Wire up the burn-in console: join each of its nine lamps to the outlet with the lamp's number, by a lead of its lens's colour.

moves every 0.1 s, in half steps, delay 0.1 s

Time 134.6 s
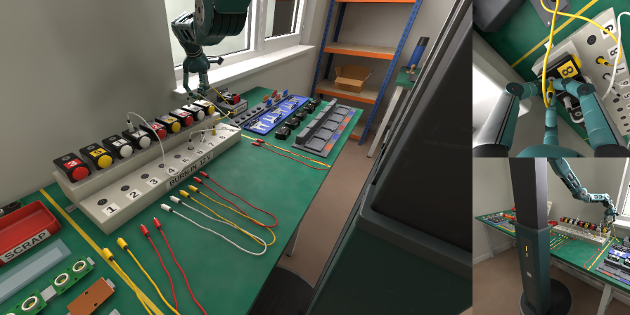C535 R467575456500600500482500402008t500488652i510506651m488507651e494505381

R500504498i482490488m517490489
R500506500
R500508500t500516491i480489486m519489487
R500514498t500518490i477488484m522487485
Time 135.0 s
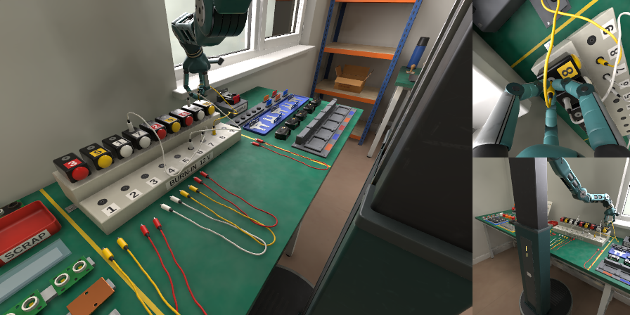C535 R467575456500600501482501402006t500489651i509505651m489506650e494505381

R500520498t500520488i475486481m524486482
R500526498498500500500i475486481
R500530498i475487482
Ri475487482
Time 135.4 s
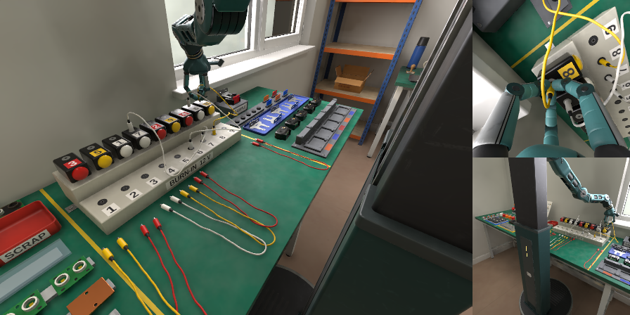C535 R467576457500600501482501402006t500489651i509505650m489506650e494504382

R499528496
R499528496
hold
hold
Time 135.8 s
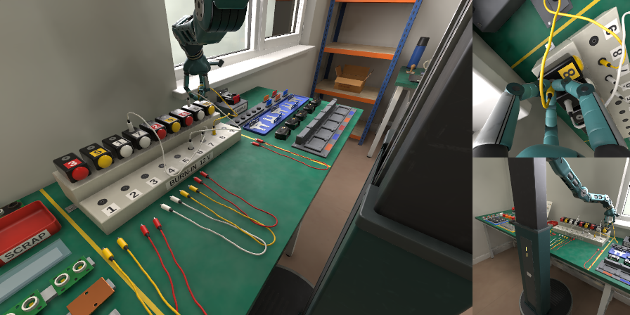C535 R467577457500600501482501402005t500489651i509505650m489506649e493503383

R501518494
R501512494
R501512494
R501516492
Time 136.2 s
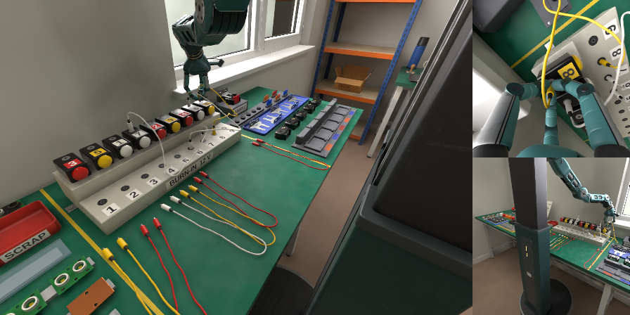C535 R467576457500600501482501402006t500489651i509505650m489506649e494504382

R501522492
R501528492
R501532492
R501536494
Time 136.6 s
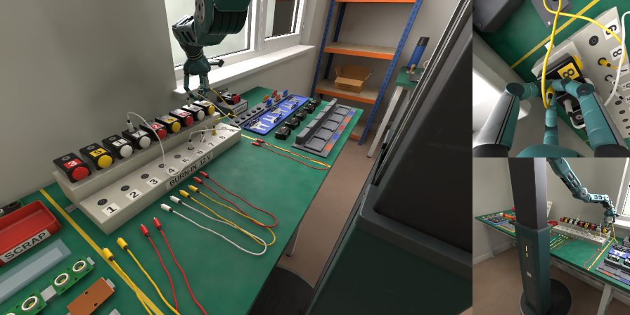C535 R467577457500600502482502402005t500489651i509505650m489506649e494504382

hold
Rm523487484
hold
hold
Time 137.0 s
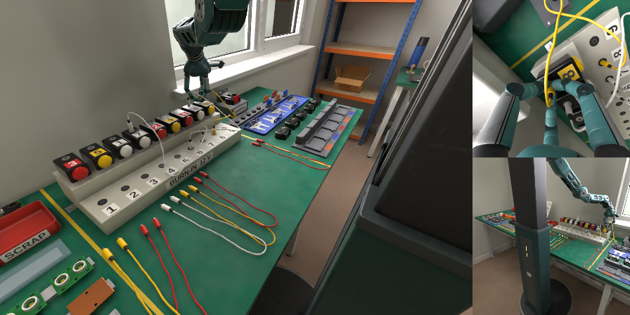C535 R468578457500600501482501402005t500489651i509505650m490506649e493503383

hold
hold
hold
R499512494
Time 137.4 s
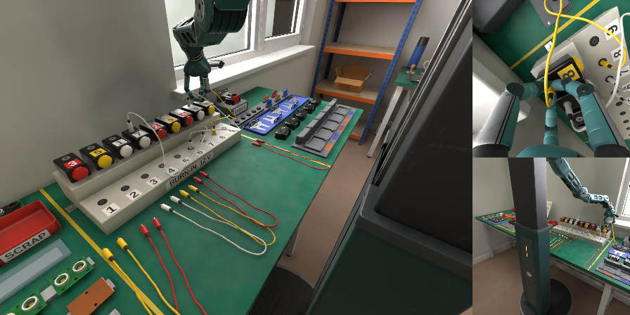C535 R468578457500600501482501402005t500489651i509505650m490506649e493503383

R499500494
R499498494
hold
hold
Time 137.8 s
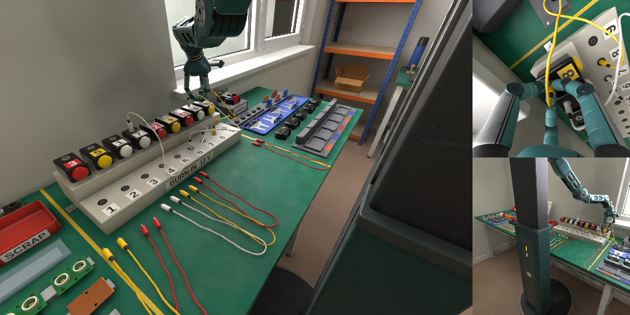C535 R468577456500600500482500402006t500489651i509505651m489506650e494505381

R498500498t500518489i477486483m521488485
R498502500t500513493i483490489m515491491
Rt500504498i494497497m506497497
R498502500t500499500i500500499m499500500
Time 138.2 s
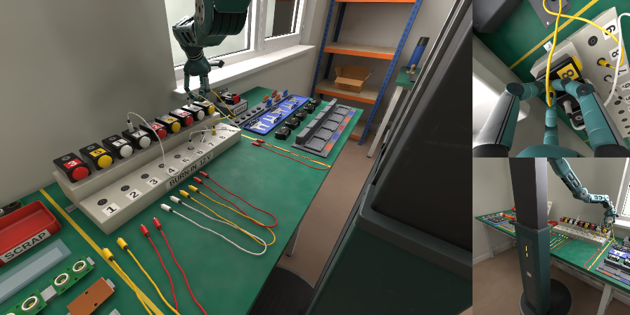C535 R468577456500600500482500402008t500488651i510506651m489507650e494504382

Rt500499500i501500500
Rt500499500i501501500m499501500
Rt500498500i501501500m498501500
Rt500494500i506503500m494503501
Rt500491500i509505500m493504501
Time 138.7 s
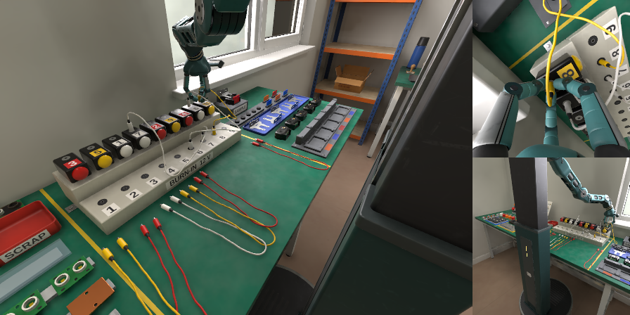C535 R467578456500600500482500402013t500485652i512507651m487508650e494504382

Ri507504501m495503502
Rt500496501
R500492500
R500456500
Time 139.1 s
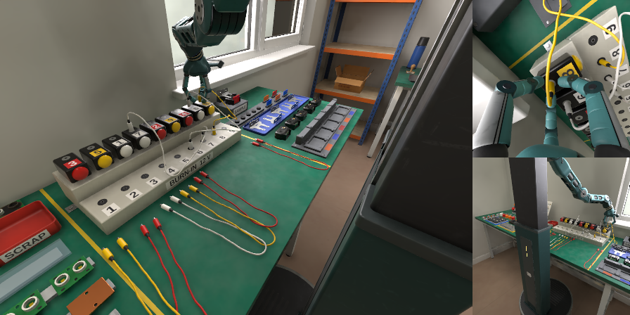C535 R467578456500600500482500402028t500477652i519511652m481511652e494504382

R504420499500502500500t500502500i498499500m502499500
R520414489500508502500t500505500i496498500m504498500
R543436473500518502500t500501500i499500500m501499500
R568470460500528500500t500507497i492495496m508495496
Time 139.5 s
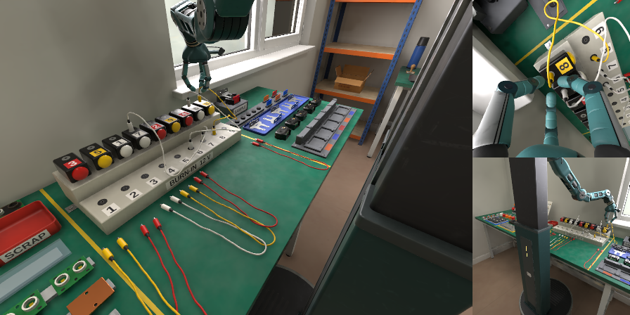C535 R470563455499600500478500402023t500480653i517510652m483510652e497509378

R584496452500536500500t500502500i499499500m502499500
R593510448500538502500t500506498i493496497m507496497
R593514448500540502500t500512494i485491491m515491491
R591524449500540502500t500499501i502501502m498501502
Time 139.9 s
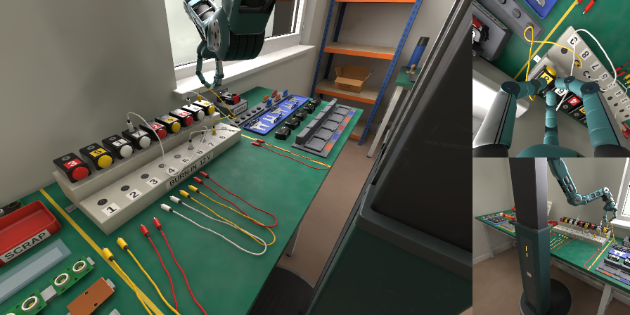C535 R487562445498600501455500411011t500485651i512507650m489506650e506517367

R588534451498538500500
R586544453498538502500t500493504
R583548456500538502500
R579554457500540502500m498501500
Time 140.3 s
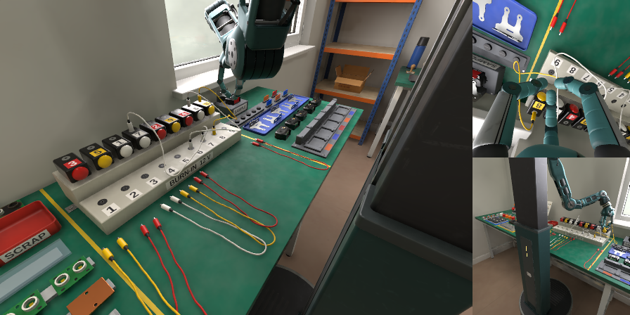C535 R502568436497600501435499424016t500483652i514508652m486508652e512521360

R570560464500538500500
R549578474500534500500
R526594489500528500500
R511606498500526502500
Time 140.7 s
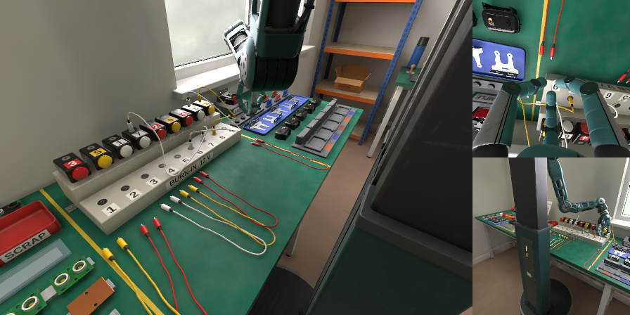C535 R517583429496600503416498446018t500482653i515509653m485509652e517524353

R504600501500524502500
R502566500500516500500
R500524500
hold
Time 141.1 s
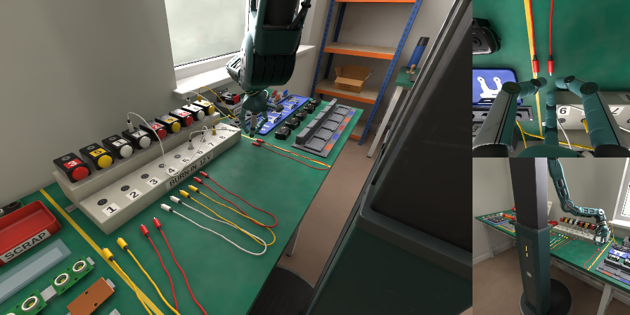C535 R518600429496600503409497458019t500482653i515509653m484509652e516522358

hold
hold
R512512492506498511500
R525524484514498521500
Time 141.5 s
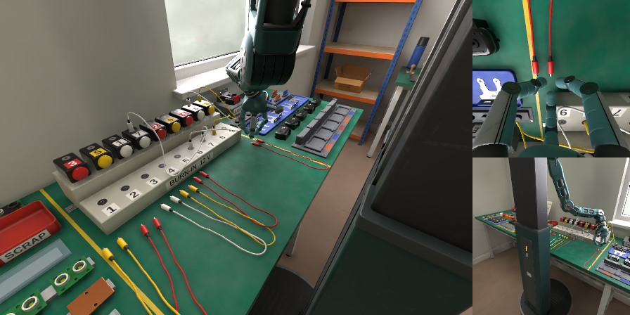C535 R518600429495600503409497458019t500482653i515509653m484509652e517523356

R533530477518498526500
R530526479518498526500
R519522485513498517500
R505518495
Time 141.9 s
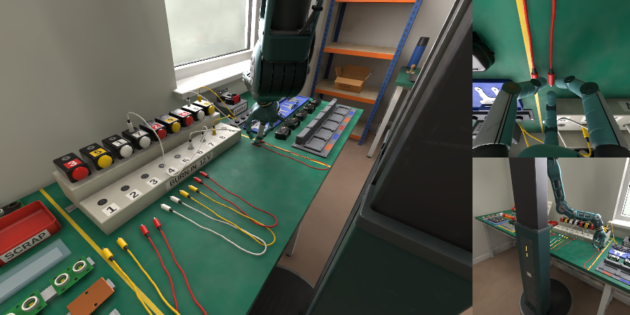C535 R524606425478596514411486456019t500482653i515509653m484509652e521526346

R495514503
R495510507
R493508503
R494506501t500503500i497498500m499500500
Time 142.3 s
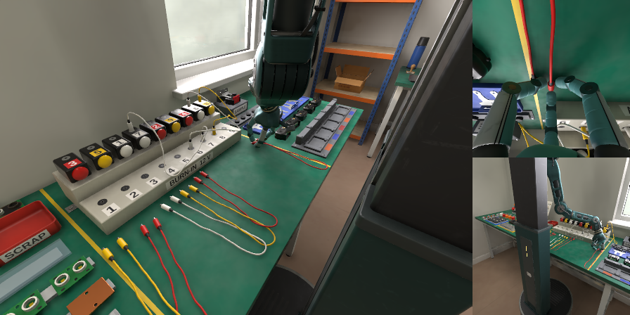C535 R523608426477596516412486455019t500482653i515509653m484509652e521525347

R494502501t500505500i495497500
R493502503500500502500t500505500
R495502503503500505500t500502499i498499498m502499499
R495502503505500507500t500502498i496498497m505497498
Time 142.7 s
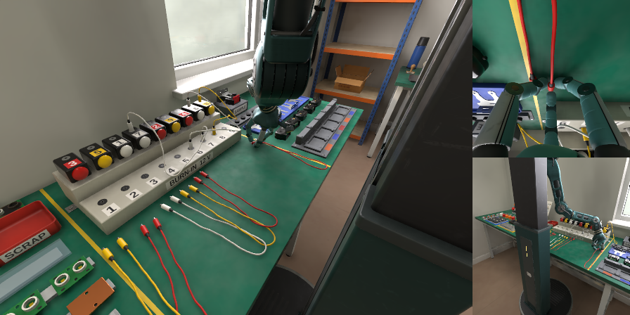C535 R522608426476596516412485455015t500486653i513507653m484510652e521525348

R498500502t500503498i495497497
R498496500m504498499
R498494502494500491500t500504499m502499500
R495492503485500481500
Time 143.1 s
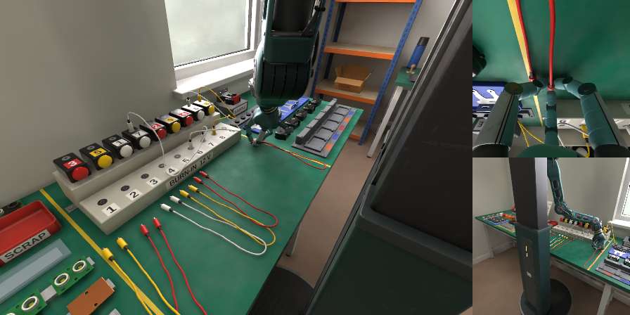C535 R522608426474595518412484455012t500486652i512507652m486508651e521526347

R493490507482500474500
R493490505482500474500
R493490505482500474500
R495492503484500477500
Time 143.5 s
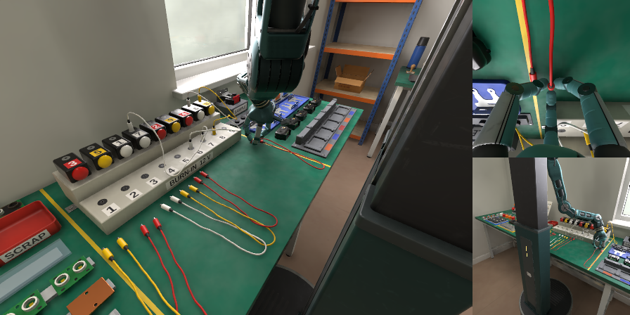C535 R521606427489599507410493456012t500486653i512507652m486508652e518524353

R498494502489500484500
Ri496496498
Ri496496498
Ri497496498
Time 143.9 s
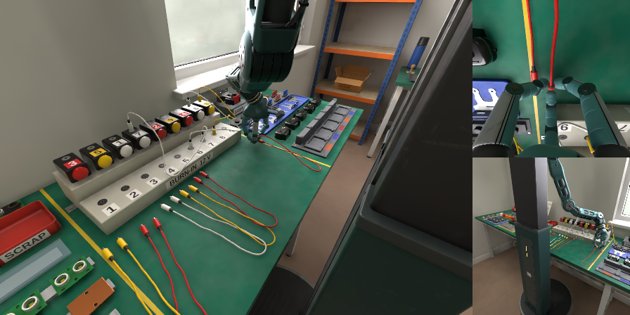C535 R521605427500600499410500457012t500486653i512507652m486508652e515522360

R500500500i497496498
R498494500i496496498
R497458491500496498500i496496498
R496422479499492494500i496496498
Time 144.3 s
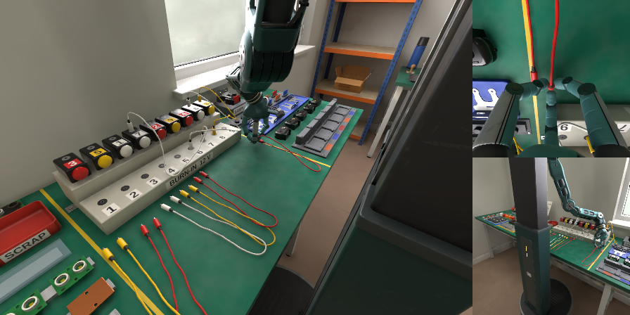C535 R521604427500600499410500456012t500486653i512507652m486508652e516523358

R481412460497490491500i496496498
R461422446496490491500t500505498i496495498
R445440433496490491500i495495497m502499499
R436452427496488491500i495494497
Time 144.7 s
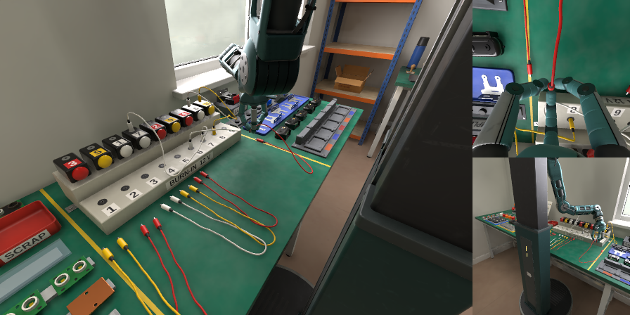C535 R517589420505600499413504451012t500486653i512507653m486508652e516525349

R432460425496490491500i495494497
R430462426495490493500i496494497
R425466430495490493500i496495497
R418474436493490493500i496495497
